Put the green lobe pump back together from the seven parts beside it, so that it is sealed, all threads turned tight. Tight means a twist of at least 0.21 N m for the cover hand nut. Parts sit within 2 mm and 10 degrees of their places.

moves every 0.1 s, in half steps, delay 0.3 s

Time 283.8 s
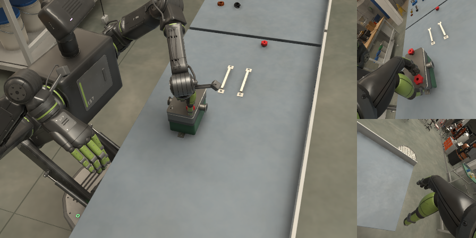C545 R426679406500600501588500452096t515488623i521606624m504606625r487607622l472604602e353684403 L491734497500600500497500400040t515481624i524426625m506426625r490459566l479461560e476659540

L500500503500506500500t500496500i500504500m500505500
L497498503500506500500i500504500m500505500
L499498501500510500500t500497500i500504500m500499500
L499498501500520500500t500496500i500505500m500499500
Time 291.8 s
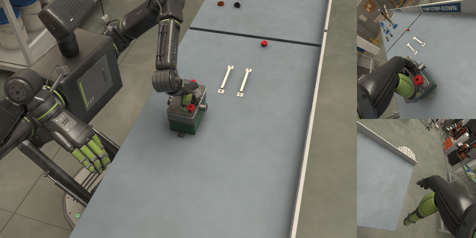C545 R426679406500600501588500452096t515488623i521606624m504606625r487607622l472604602e353684403 L491734497500600500463500407041t514481624i524426626m506425625r490459566l479461560e477659542

hold
hold
L500498503500500500500
hold
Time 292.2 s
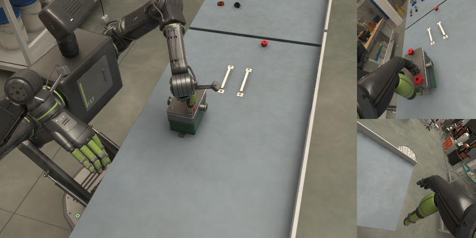C545 R426679406500600501588500452096t515488623i521606624m504606625r487607622l472604602e353684403 L491734497500600500497500400041t514481624i524426626m506425625r490459566l479461560e475659540

Lt501496501i500506500m500505500
L500500503499504499500
L500498503499506499500t501495500i500506500m500505500
L500498503500506500500t500495500i500506500m500505500
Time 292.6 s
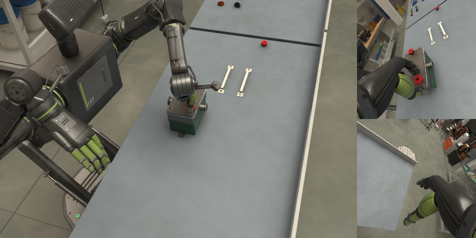C545 R426679406500600501588500452096t515488623i521606624m504606625r487607622l472604602e353684403 L491734497500600500497500400040t514481624i524426626m506425625r490459566l479461560e475659540

L499498501500506500500t500494500i500506500m500506500
L499498501500508500500i500506500m500501500
L499498501500512500500t500495499i500501499
L499498501500520500500t500491498i499507498m500506498l500500499
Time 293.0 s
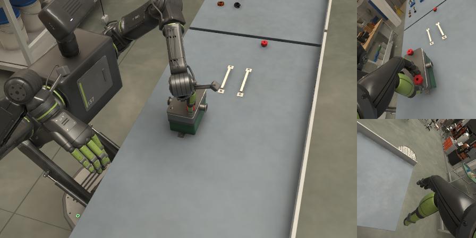C545 R426679406500600501588500452096t515488623i521606624m504606625r487607622l472604602e353684403 L491734497500600500493500400028t515475625i524433626m506431626r490459566l479461560e475659540

L499500501500536500500t502479493i498513496m499513495r500500497l501499498
L500500503500556500500t502472489i497518494m499517493l501499497
L499498504499574501500t503470488i497518494m499517493r500500497e494478528
L499498504501590501500t503469487r500500497l501500498
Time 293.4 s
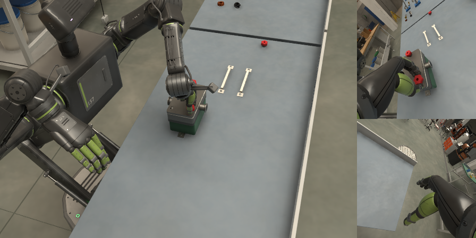C545 R426679406500600501588500452096t515488623i521606624m504606625r487607622l472604602e353684403 L491734497500600500480500402024t516472625i524434626m506432626r490459566l478461559e475658541

L499500504501600501500t503468487i497518494l500500498e523496559
L500500506501604501500r500500497l500500498
L503500506501604501500t501468487l500500498
L501502504501604501500r500499497l500499498
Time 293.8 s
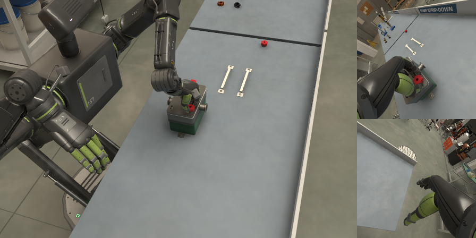C545 R426679406500600501588500452096t515488623i521606624m504606625r487607622l472604602e353684403 L491734497500600500428500431022t516471624i524436626m505434625r490459562l479460556e477655551

L500502506501604501500e527520597
L501502507500604503500m501514494r500499497l500499498
L503504506500602503500e526544605
L501504504501598501500
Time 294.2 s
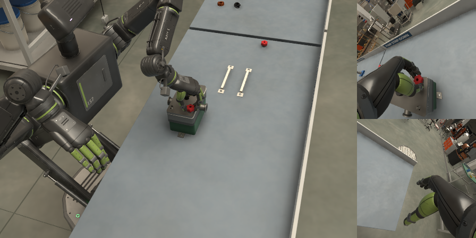C545 R426679406500600501588500452096t515488623i521606624m504606625r487607622l472604602e353684403 L491734497500600500400500504022t517472624i523436626m505435625r490459559l479460553e483657570

L501504504501594501500t500468486r500499499l500499499
L501504504500588503500e514552562
L501504504500582503500
L503504503500578503500
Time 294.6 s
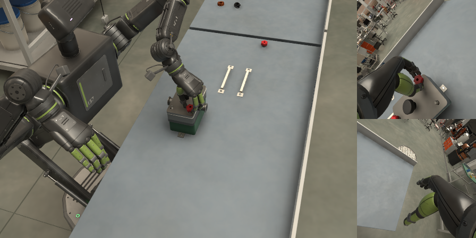C545 R426679406500600501588500452096t515488623i521606624m504606625r487607622l472604602e353684403 L491734498501600501430500572022t516472624i524436626m506434625r490458557l478459552e488668591

L501504501501578504500e531582514
L501502501501580504500e538598496
L503502500501588504500e538598476
L503502500501598504500
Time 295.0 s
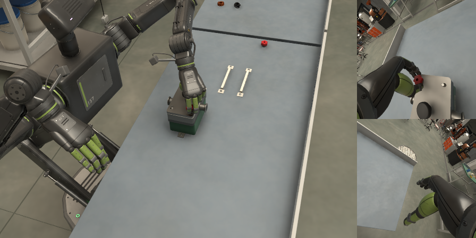C545 R426679406500600501588500452096t515488623i521606624m504606625r487607622l472604602e353684403 L491734498501600500485500599022t515472624i524436626m506434625r490457556l478458551e492681597

L503502500501604504500
L503500500501606501500
L503500497501606501500
L503500497503606503500e508504398
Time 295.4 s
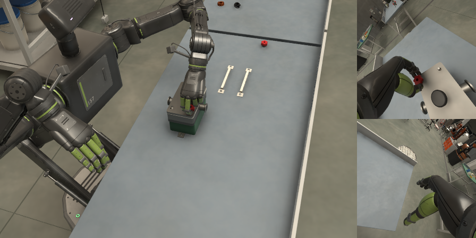C545 R426679407500600501588500452096t515488623i521606624m504606625r487607622l472604602e353684403 L491734498501600500551499586022t515472624i524436626m506434625r490457556l478458551e499696589

L503500497503606503500e499488395
L503498497501604501500
L501498496501602501500e487482405
L501498496503598500500e477450421
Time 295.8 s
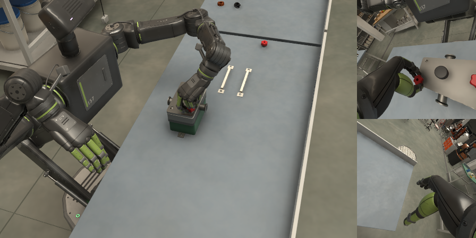C545 R426679406500600501588500452096t515488623i521606624m504606625r487607622l472604602e353684403 L492734498501600499597499523022t515472624i524436626m506434625r490457556l478458551e501698568

L500498497503598500500e464414431
L500498497503600500500e452398435
L499498499503592500500e450414448
L499496499501576501500e463446466
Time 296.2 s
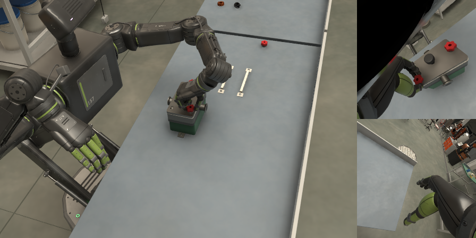C545 R427679406500600501588500452096t515488623i521606624m504606625r487607622l472604602e353684403 L492735498500600499586499449022t515471624i524435626m506433625r490457556l478458551e496688552

L500496500501552501500
L499498501500524500500
Le494492494
hold
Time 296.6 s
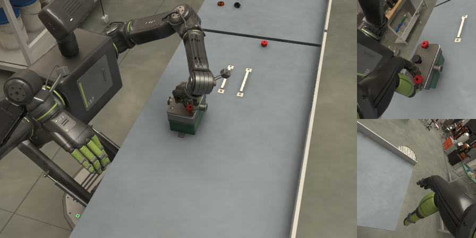C545 R426679406500600501588500452096t515488623i521606624m504606625r487607622l472604602e353684403 L492735498500600500539500408022t515471624i524436626m506433625r490457556l478458551e489675545

hold
hold
L499498501500496500500t501484495i499509497m500508497
L499498501499492499500t501500500i500501500m500501500
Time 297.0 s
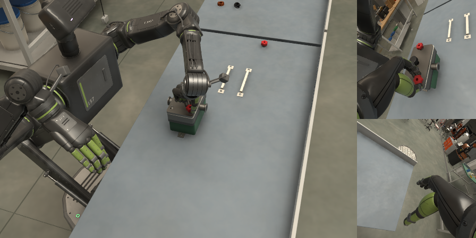C545 R426679406500600501588500452096t515488623i521606624m504606625r487607622l472604602e353684403 L492735498500600500533500406022t514471624i524436626m506433625r490457556l478458551e488674544

L499498501499484499500t500502500i500498500m500498500
L499498501499474499500t500504500i499496500m500496500
L499498501499456501500t500509500i500490500m500491500r500501502l500501501e506504508
L500498503499436501500t501508500i499490499r500503503l500500503
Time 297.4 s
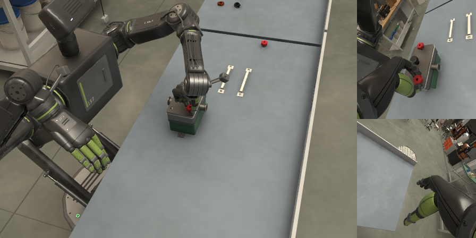C545 R426679406500600501588500452096t515488623i521606624m504606625r487607622l472604602e353684403 L492735498500600500538500407024t514473624i525435626m506432626r490457556l478458551e489675545

L501498504499414499500t501505500m500497499r500502506l500501504e513502532
L500500506499400499500i500499499m500501499r500501504
L499498504499394499500r500500503l501502505e529520573
L499498504500394500500i500502500m500501500r500500502l501502503e534540590
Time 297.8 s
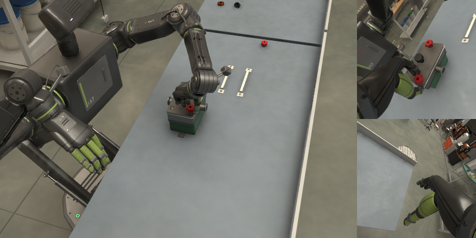C545 R426679406500600501588500452096t515488623i521606624m504606625r487607622l472604602e353684403 L491735497500600500571500429042t514481624i524425625m506424626r490460558l478459553e491676549

L499500504499394501500r500500502l501501503e530548603
L499500504499394499500r500500502l500500502e519542606
L497498503499392499500r500500502
L497498503499392499500r500500502l500500501
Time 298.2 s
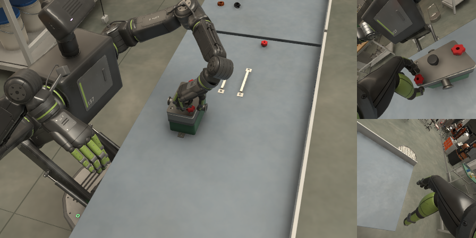C545 R426679406500600501588500452096t515488623i521606624m504606625r487607622l472604602e353684403 L492735498500600501600500502041t515481624i524425625m506425625r490460563l479461558e497682567

L497498503499392499500e475468588
L497500503499394499500
L497500503499404499500e462442550
L499498504499414499500
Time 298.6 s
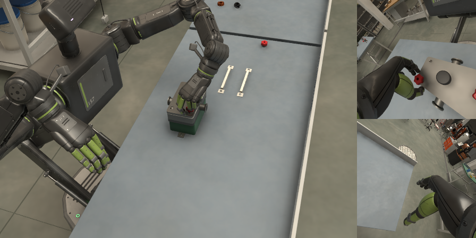C545 R426679406500600501588500452096t515488623i521606624m504606625r487607622l472604602e353684403 L492735498500600501567499574041t515481624i524425625m506425625r490460565l478461559e495681588

L500496503499422499500e451418504
L499498501499426499500
L500498500499430499500
L501496501500432500500
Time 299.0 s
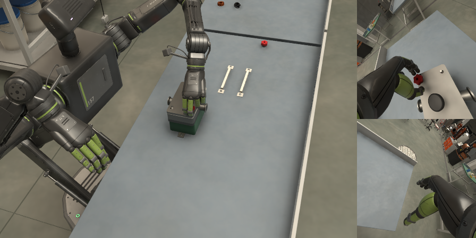C545 R426679406500600501588500452096t515488623i521606624m504606625r487607622l472604602e352684403 L491735498500600500504500600041t515481624i524425625m506425625r490460566l478461560e486667595

L501496504500432500500e445432448
L500498503499434499500e472468461
L500498500499436499500e498494467
L501500501499422499500e517508457
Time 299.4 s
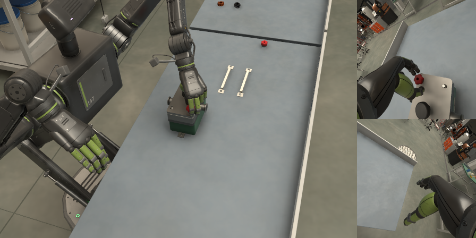C545 R426679406500600501588500452096t515488623i521606624m504606625r487607622l472604602e353684403 L491734498500600501454499589041t515481624i524425625m506425625r490460566l478461560e473648586

L501498499499404499500e528516438
L500498497499396499500e514508415
L499498499499392499500
L497498500499392499500e497508404
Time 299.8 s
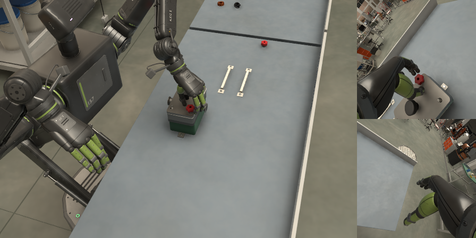C545 R426679406500600501588500452096t515488623i521606624m504606625r487607622l472604602e353684403 L491735498500600500414500551041t515481624i524425625m506426625r490460566l478461560e475649576

L497498500499392499500e531544421
L500500503499392501500e532552428
L501500501499394501500
L500498500500394500500e491520435
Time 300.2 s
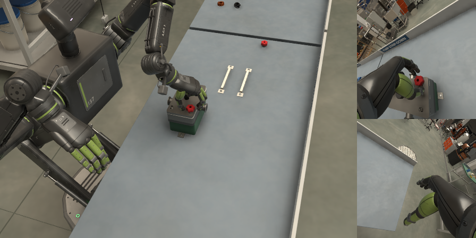C545 R426679406500600501588500452096t515488623i521606624m504606625r487607622l472604602e353684403 L491734497501600500404501473041t515481624i524425625m506425625r490460566l478461560e477653556

L497498500500394500500e488516443
L499498501499410499500
L500498503499432499500e494508475
L501498504500460500500
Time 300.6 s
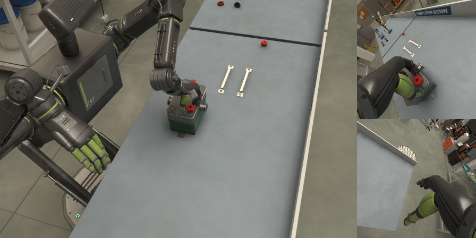C545 R427679406500600501588500452096t515488623i521606624m504606625r487607622l472604602e353684403 L491735497500600500454500411041t515481624i524425625m506426625r490460566l478461560e477658543

L500496503500486500500e491498492
hold
L499498501
Lt500499500i500501500m500502500
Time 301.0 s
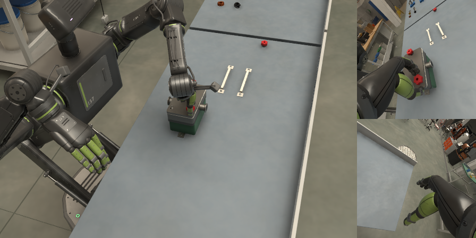C545 R427679406500600501588500452096t515488623i521606624m504606625r487607622l472604602e353684403 L491735497500600501497501400041t515481624i524425625m506426625r490460566l478461560e476659539

Lt500496500i500504500m500504500
L500498503499504499500m500504500
L500498503499506499500t500496500i500504500m500504500
L499498504500508500500t500497500i500504500m500504500
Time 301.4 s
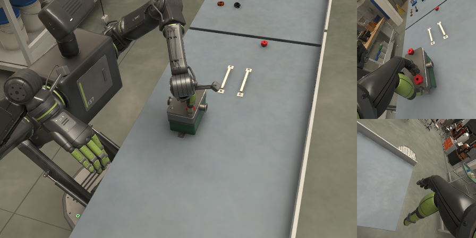C545 R426679406500600501588500452096t515488623i521606624m504606625r487607622l472604602e353684403 L491735497500600500496500400038t515480624i524427625m506427625r490460566l478461560e475659539

L499498504500508500500t500497500i500504500m500504500
L499498501500506500500t500497500i500504500m500504500
L499498501499514501500t500497500i500504500m500499500
L499500501499528501500t500497500i500499500m500499500
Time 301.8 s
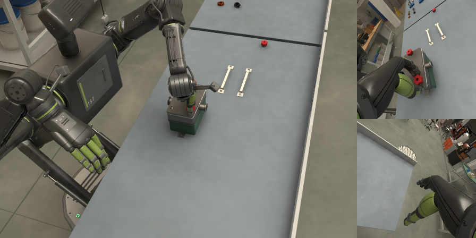C545 R426679406500600501588500452096t515488623i521606624m504606625r487607622l472604602e353684403 L491735497500600500491500400029t515476624i524432625m506432625r490460566l478461560e475659540

L500500503500546500500t500497500
L500498503500566500500t500494499i499504499m500504499e492480520
L499498504501584501500t501483496i499510498m500510497r500499498l500500498
L497500506501596501500t501478493i499513497m499513496r500500497l501500497e519494552
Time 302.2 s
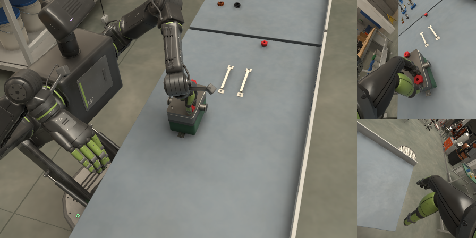C545 R426679406500600501588500452096t515488623i521606624m504606625r487607622l472604602e353684403 L491735497500600500470500405027t515473624i524432625m506431625r490460566l479461560e475657542

L499500504500602500500t501476491i499512496m499512495
L500500506500604500500t500473490i498513496m499513495r500500497l501499497
L500500506501604501500t501470488i498513496m500514494r500500497
L501500507501604501500l500500498
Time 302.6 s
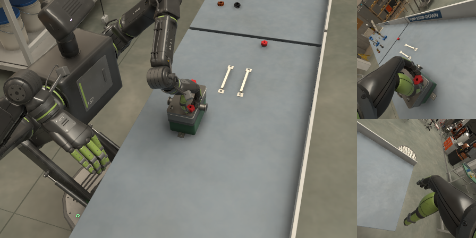C545 R426679406500600501588500452096t515488623i521606624m504606625r487607622l472604602e353684403 L491735497499600500415499447022t517471624i524436625m506434625r490460563l479461557e478655553

L501502507501604501500t500470487r500500497l500500498e529526602
L501502507501604501500l500500498
L501502507500602503500e523548602
L503504506500598503500t498471488r499499498l500499498
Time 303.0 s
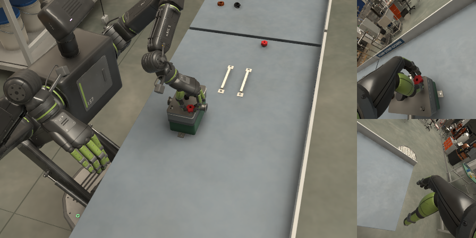C545 R426679406500600501588500452096t515488623i521606624m504606625r487607622l472604602e353684403 L490734497500600500403500523021t518471624i524436625m506434625r491460560l479460554e484658573

L504504504500592503500
L504502504500582503500e513550552
L504502504500578503500r500499499l500499499
L504502501500578503500e530578521
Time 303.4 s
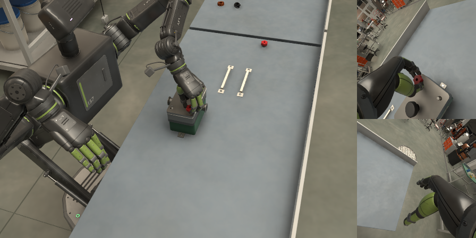C545 R426679406500600501588500452096t515488623i521606624m504606625r487607622l472604602e353684403 L490734498500600501444500583021t517471624i524436625m506434625r490459557l479459552e488669592

L504502501500580503500e538598507
L504502501500584503500r500498499e538602487
L504502499500594503500e535594462
L504500499501602504500
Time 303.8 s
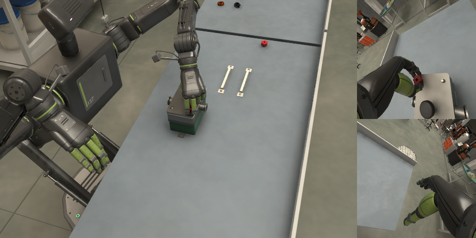C545 R426679406500600501588500452096t515488623i521606624m504606625r487607622l472604602e353684403 L491734498501600500500500600021t517471624i524436625m506434625r490458556l478458551e494684597

L504500499501606504500
L503500497500606503500
L503500497500606503500e511506404
L503498494501604501500t498471488
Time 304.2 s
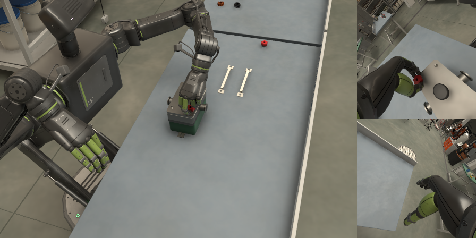C545 R426679407500600501588500452096t515488623i521606624m504606625r487607622l472604602e353684403 L491735499501600500568499574021t517471624i524436625m506434625r490457556l478458551e500699586

L503498494503604500500e497492395
L500498494501604501500e490482402
L500498494501602501500e481456414
L499498496501602501500e470422425
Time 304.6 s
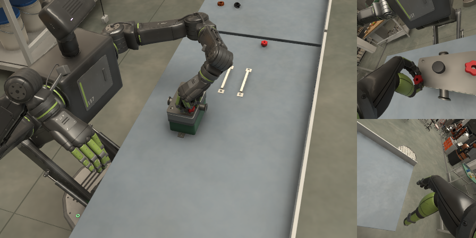C545 R426679407500600501588500452096t515488623i521606624m504606625r487607622l472604602e353684403 L492735499501600500600499504021t517471624i525436625m506433625r490457556l478458551e501699566

L499498496503602500500t497472488i497514495e456400431
L497496497503598500500e449404441
L497496497501584501500e457434458
L496496499501564501500e473462476
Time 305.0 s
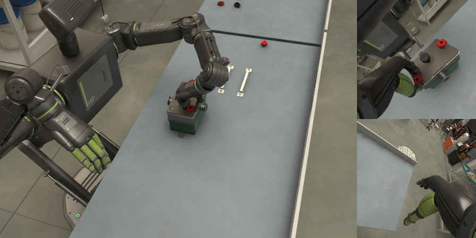C545 R427679406500600501588500452096t515488623i521606624m504606625r487607622l472604602e353684403 L492735498500600500574500432021t516470623i525436625m506433625r490457556l478458551e495684550

L497496500500534500500
hold
hold
L494496500500496500500t500480493i498510497m500512496
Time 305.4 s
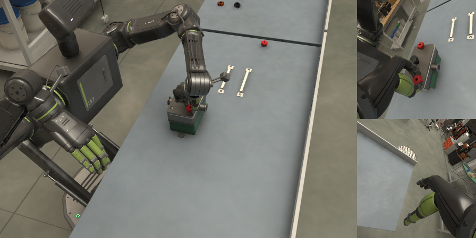C545 R427679406500600501588500452096t515488623i521606624m504606625r487607622l472604602e353684403 L492735498500600500534500406021t514470623i524436625m506432625r490457556l478458551e489675544

L494496500500492500500t500494498i499503499m500504499
L494496500500484500500t500501500i500499500m500499500
L496496501500474500500t500503500i500497500m500497500
L496498501500454500500t500506500i500495500m500495500e503502508
